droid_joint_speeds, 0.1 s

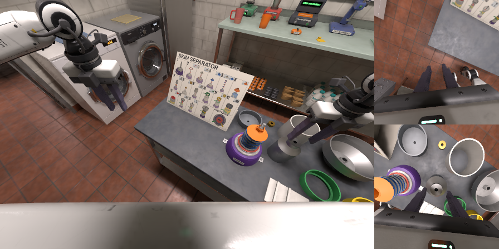R joints 103 85 -110 109 -91 83 -144, 379 -446 164, 0 0 -100, -21 -98 0, 66. L joints 94 51 -85 101 -87 97 -132, 468 257 249, 1 0 -100, -3 -100 0, 35. Torso joints 350. Base. Camera 143 0 589, 58 0 -81, 0 -100 0

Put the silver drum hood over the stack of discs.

[-0.08, -0.03, -0.04, -0.02, -0.03, -0.11, 0.01, 0.48, 0.00, 0.00, 0.00, 0.00, 0.00, 0.00, 0.00, 0.72, -0.001, 0.000, 0.000, 0.00]
